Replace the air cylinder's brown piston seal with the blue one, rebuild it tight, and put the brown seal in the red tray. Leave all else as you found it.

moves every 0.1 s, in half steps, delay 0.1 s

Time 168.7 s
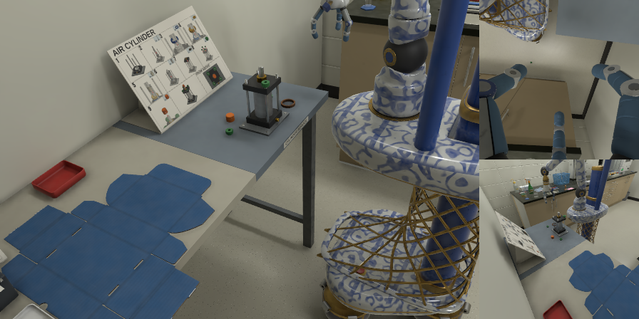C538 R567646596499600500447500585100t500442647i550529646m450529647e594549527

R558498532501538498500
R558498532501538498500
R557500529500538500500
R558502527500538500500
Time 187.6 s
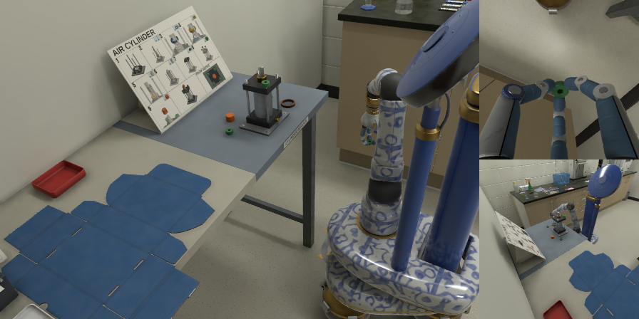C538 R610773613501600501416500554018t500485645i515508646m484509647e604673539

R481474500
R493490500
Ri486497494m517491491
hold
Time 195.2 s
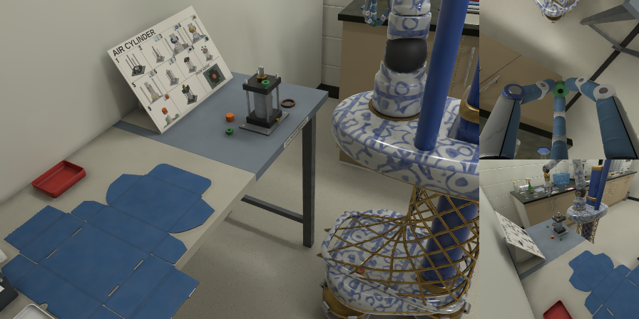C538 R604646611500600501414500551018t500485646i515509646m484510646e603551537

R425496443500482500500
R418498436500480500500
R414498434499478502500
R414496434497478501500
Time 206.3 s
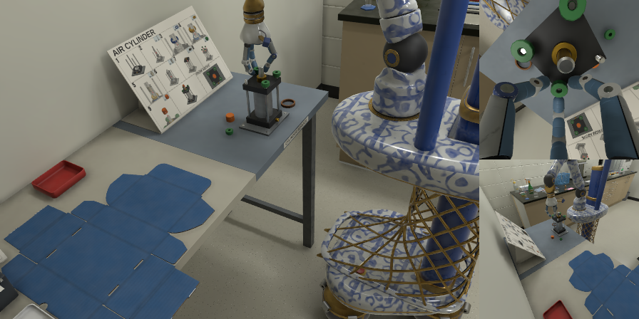C538 R500651551499600499402499517032t500476646i521512646m479512647e574556541

R500488500i501500500
R498466499
R487446487500504500500
R472436470500512500500
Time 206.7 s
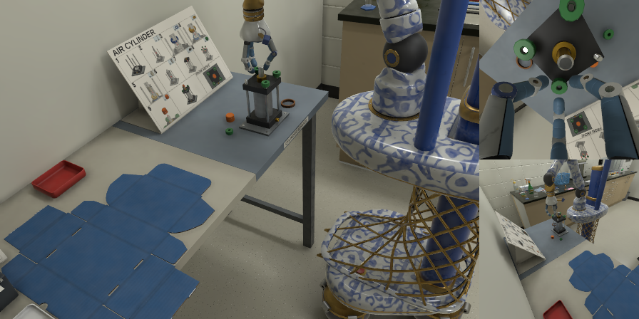C538 R500646551499600499402499518035t500475646i522513646m478513647e575555539

R455454455501518498500
R444490443501520498500
R439530440499522497500
R440560441500522500500
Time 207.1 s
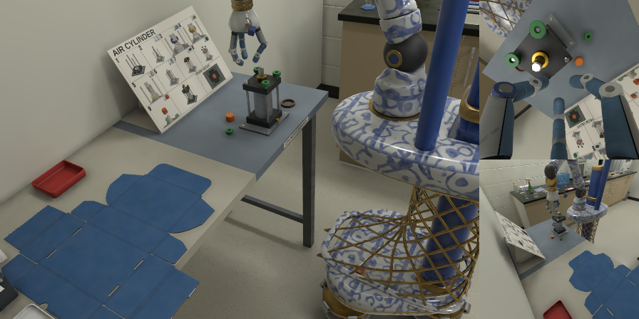C538 R490640541500600500405500531035t500475646i522513646m478513647e566558539

R449582449500520500500
R464596460500514500500
R472602470501510503500e446540511
R474606474501510503500
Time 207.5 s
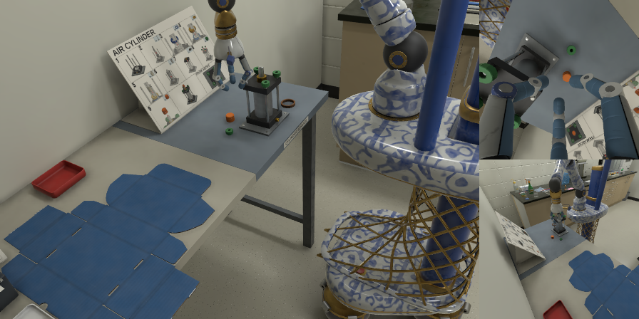C538 R481655532501600500409501542035t500475646i522513646m478513647e555564539

R477606476499510502500
R481606478499508502500
R486594484501506503500
R493574493
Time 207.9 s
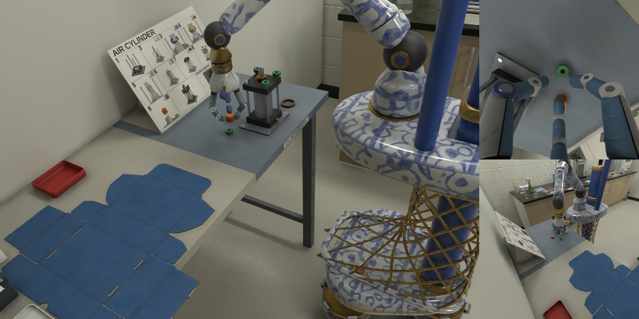C538 R475681526501600500413501549035t500475646i522513646m478513647e541577540

R499546497
R502520501
hold
hold
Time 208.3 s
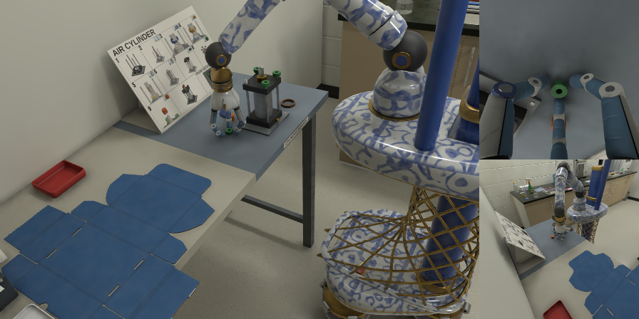C538 R474689525500600500413500550035t500475646i522513646m478513647e538579540

R500500500
Rt500504500i496498500m505497499
hold
Rt500504500i496498500
Rt500504500i496498500m504498500
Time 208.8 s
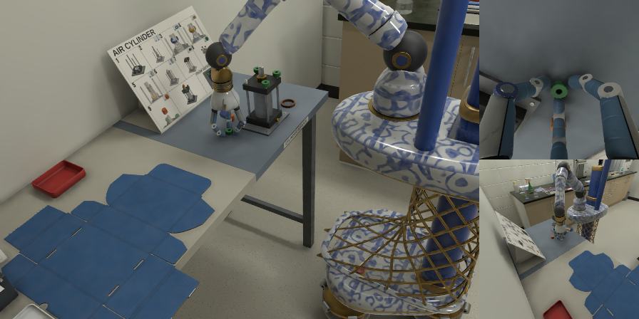C538 R474689525500600500413500549027t500478646i519511646m481511646e538579540

Rt500504500i496498500m504498500
Rt500504500i496498500
Rt500499500i499500500m501500500
Rt500503499i495497498m504498498
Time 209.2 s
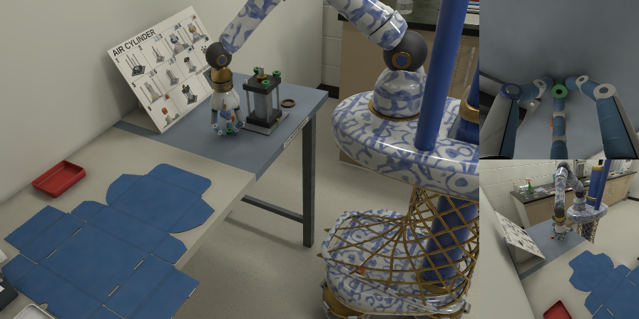C538 R474689525500600500413500549022t500481647i516510647m484509647e538579540

Rt500506497i491495495m508495495
Rt500509496i489493494m511494494
R500494500
R500486500i490495495
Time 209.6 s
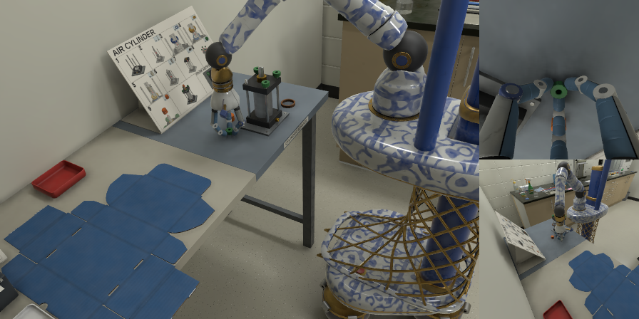C538 R474689525500600500413500549019t500482646i515508646m485509646e539579540

R502470501
R505448503
R510426506
R516410512
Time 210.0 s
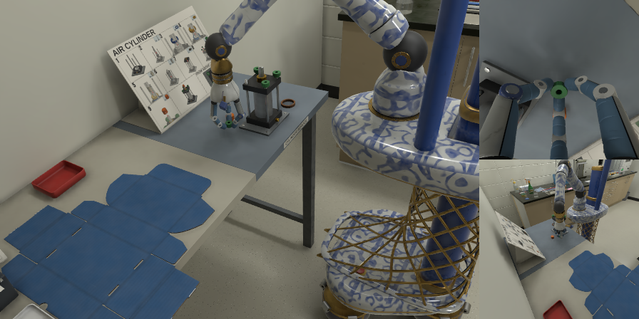C538 R475678526499600500413499549019t500483646i515508646m485509646e544573539

R521402516e550458503
R524400515
R524400518
R528402520
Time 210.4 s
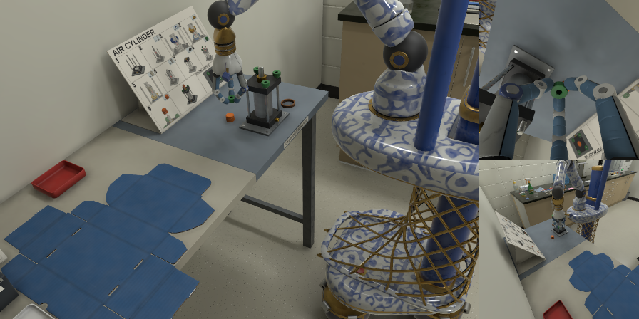C538 R480657529499600500413499549019t500483646i515508646m485509646e556564539

R534416524
R545440531i490496495m510493495
R543474530
R531506522
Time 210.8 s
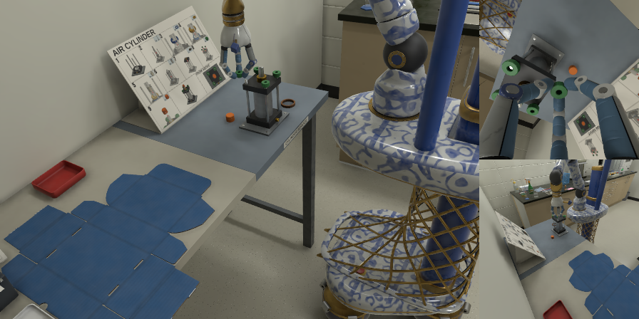C538 R488644535499600500413499549019t500483646i515508646m485509646e565558537

R516520512
R506512506
hold
hold
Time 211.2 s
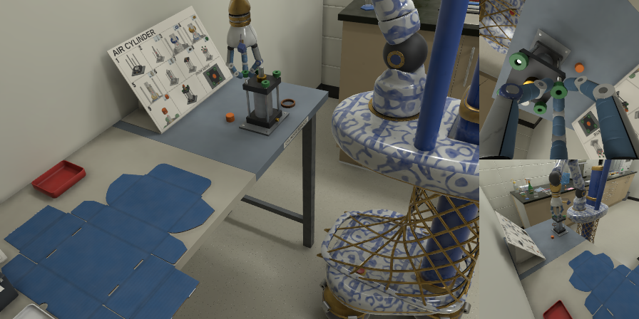C538 R491647537500600500413500549019t500483646i515508646m484509646e568557537

R500500500i491497496
R500504500
R501510498
R499514497
R498514499
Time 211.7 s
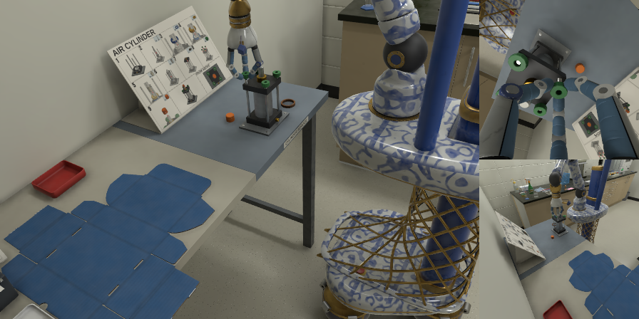C538 R491648537500600500413500549019t500483646i515508646m484509646e567557537

R500514500
R500514500
R500510500
hold
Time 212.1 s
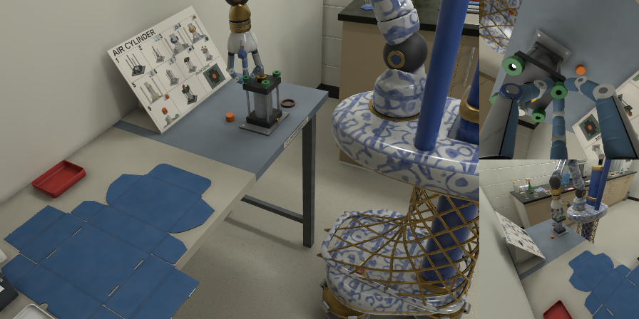C538 R491651537500600500413500549019t500483646i515508646m484509646e566558538

R501500498
hold
Rt500506498i493498497m509495496
R500500500t500503499i496499499m504497498
Rt500500499i500499500m501500500
Rt500499500i501500500m499500500
Rt500498500i501501500m499501500
Rt500498500i502501500m498501500
Rt500497500i502502500m498501500
Rt500492500i508505500m493504500
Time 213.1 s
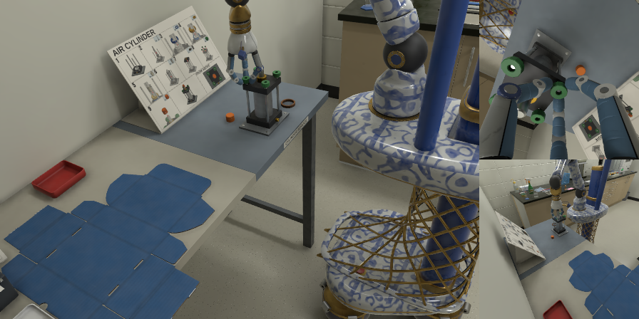C538 R491652537500600500413500549024t500480646i517510646m482510646e566558538

Rt500486500i513507500m489507500
Rt500482500i516509500m485509500
Rt500481500i517510500m484510500
R500488500t500482500i517510500m483510500
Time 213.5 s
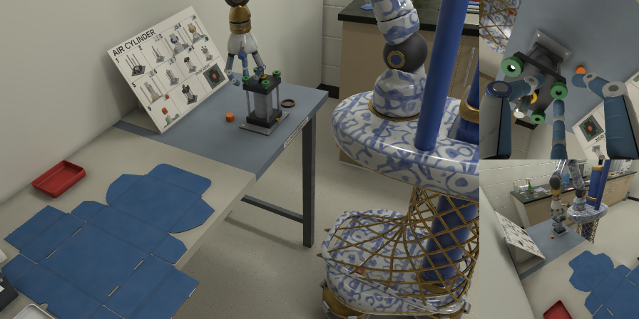C538 R491652537500600500413500549049t500467646i528516646m472516647e566558538

R503468499500498500500t500482500i517510500m483510500
R508454503500488500500t500482500i517510500m483510500
R514450504500476500500t500486500i513507500m487507500
R517456506500468500500
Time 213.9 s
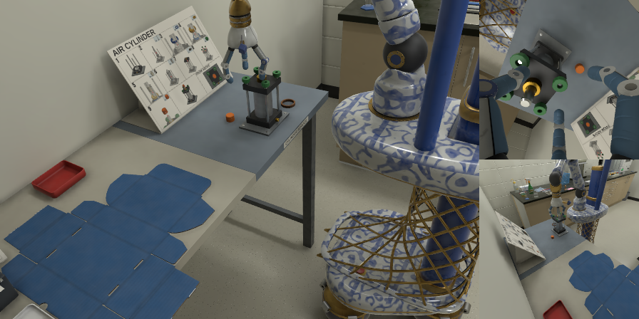C538 R492644537500600501410499544101t500441646i550529647m450529647e570556536

R520470506500464500500
R520482506501462498500
R520488506500462500500
R520492506498464499500
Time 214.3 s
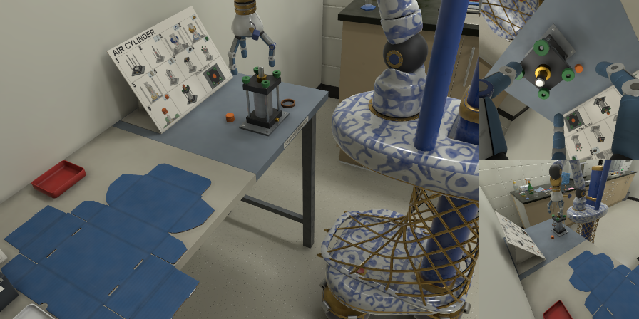C538 R496639538500600501402499521111t500436646i555532647m445531647e574554534

R521496504498464499500
R520504506500464500500
R520512506500464500500e514498504
R517520503500470500500
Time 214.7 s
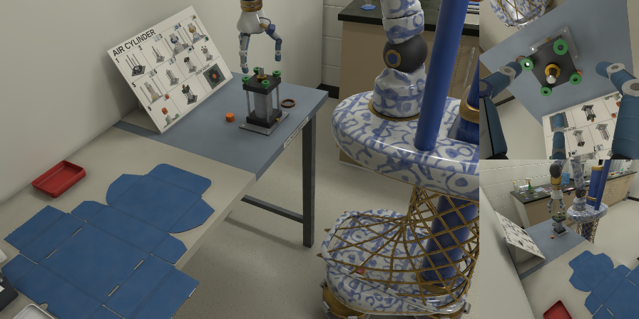C538 R500638539499600500400499494112t500436646i555532647m445531647e578552533

R512532503500482500500
R506530502500490500500
R502516501
hold
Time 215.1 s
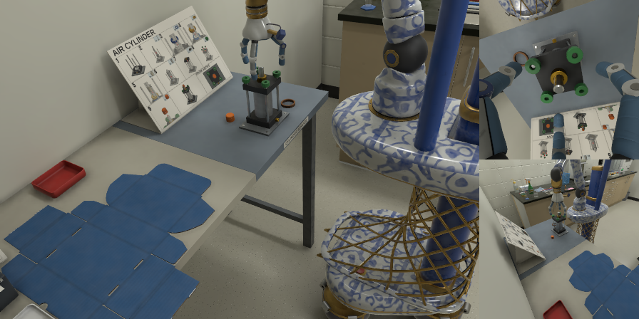C538 R503644540499600500403500477112t500436646i555532647m445531647e579553535

hold
R490504515501500498500
R485510528
R486518526498500499500
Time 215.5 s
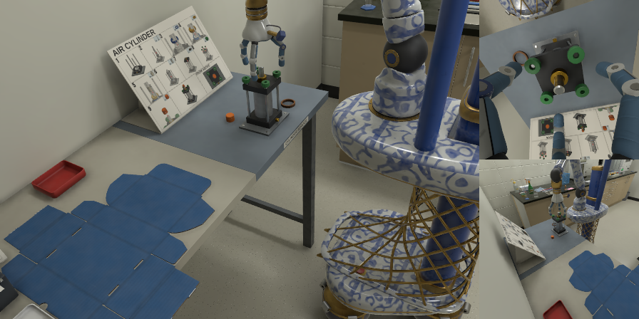C538 R502645542500600501403500477112t500436646i555532647m445531647e577554537

R490522515
R496526507
R498526499
R508516479
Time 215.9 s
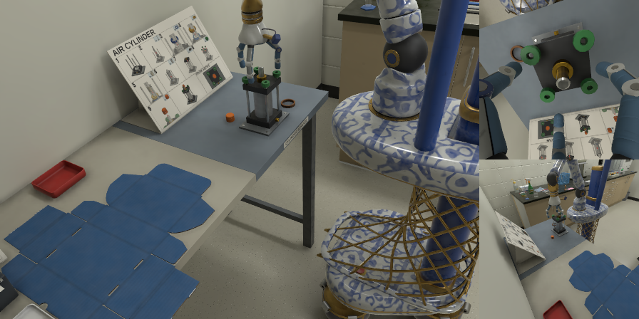C538 R500650545501600500403500477112t500436646i555532647m445531647e574556541

R512506458
R496498438
R476498433t500504501
R466498476t500510502
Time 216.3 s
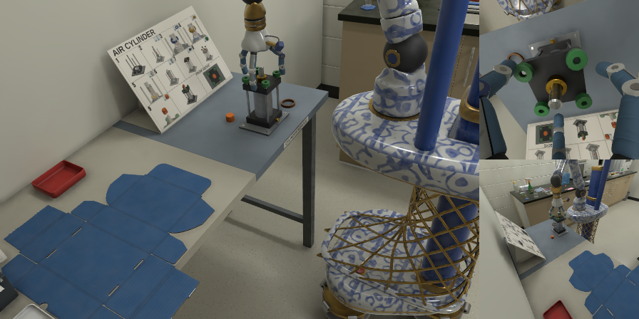C538 R501652537500600500403500477117t500428645i555532647m445531647e574555538

R474500533t500508502
R500500567t500502500
R523502572t500496500
R534502524t500489499
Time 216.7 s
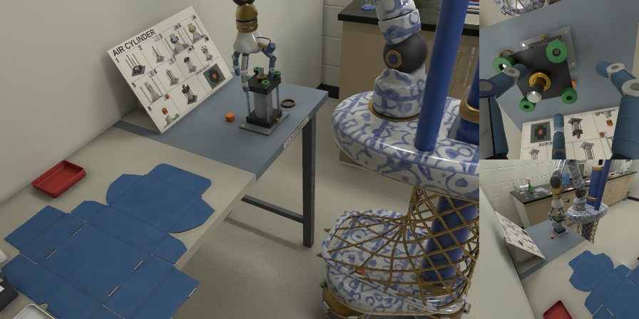C538 R496651539500600500402500478105t500446647i555532647m445531647e571557540

R527498465t500490499
R500498433t500497499
R477498431
R467498477t500510502
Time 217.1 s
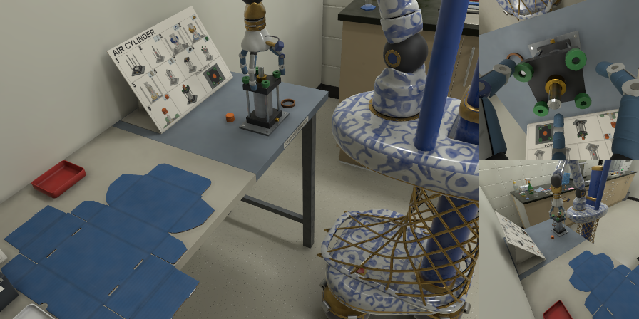C538 R500652535500600500403500477117t500427645i555532647m445531647e573555537

R474500533t500508501
R500500567t500503501e502508530
R525502573t500497500
R536502525t500490500
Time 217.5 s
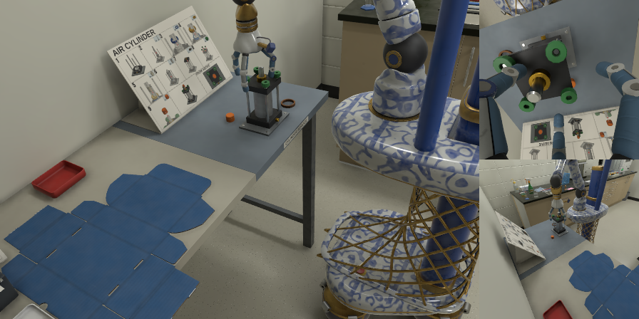C538 R497651542500600500402500478105t500446647i555532647m445531647e572557541

R527500465t500491499
R500498433t500497499
R476498433t500503500
R466500479t500509501
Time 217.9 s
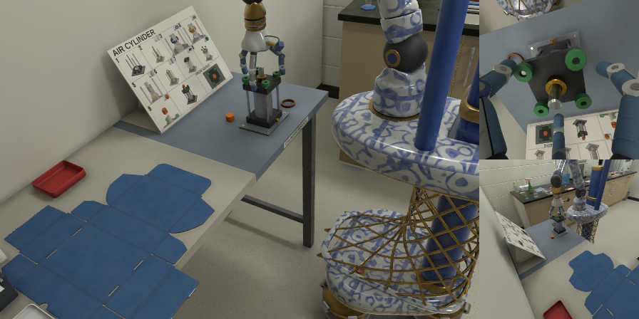C538 R501652537500600500403500477117t500427645i555532647m445531647e574555538

R474500533t500507501
R502500565t500502501
R525500573t500496500
R534502524t500490500
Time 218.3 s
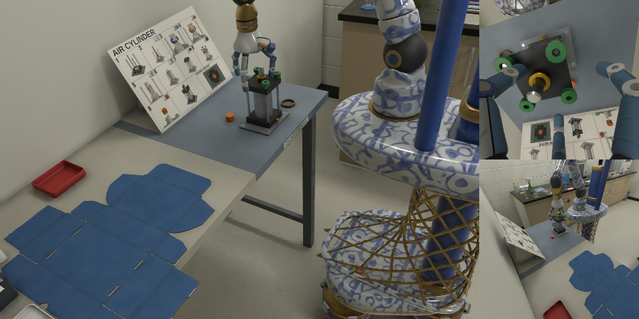C538 R496651539500600500402500478106t500445647i555532647m444531647e571557540

R527500465t500490499
R500500433t500498500
R477498431
R467498477t500510501
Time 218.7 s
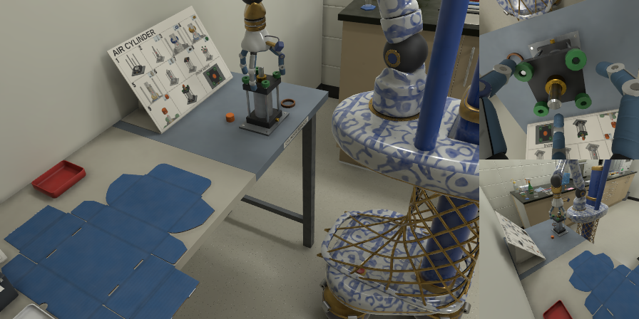C538 R500652535500600500403500477117t500428646i555532647m444531647e573555537

R475500532t500508501
R501500562t500502500
R523502569
R526502545t500490499
